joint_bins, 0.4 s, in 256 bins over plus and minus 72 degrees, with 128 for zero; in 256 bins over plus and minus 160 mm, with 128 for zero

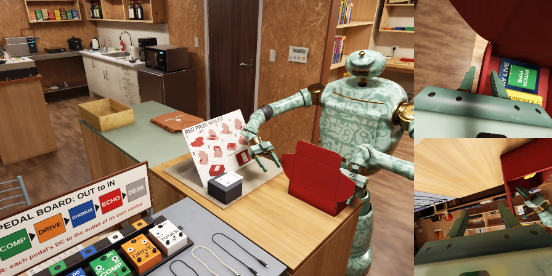R joints 76 35 -68 73 138 -64 134, 614 -78 145, 13 86 -49, -99 16 1, 66. L joints 61 49 -71 130 69 -110 113, 469 198 59, 52 4 -85, 8 -100 -1, 34. Torso joints 288. Base. Camera 1517 671 814, -54 -74 -42, -80 60 -2

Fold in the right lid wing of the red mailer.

128 128 128 128 128 128 128 153 127 128 128 128 127 129 127 79 128 128 128 128
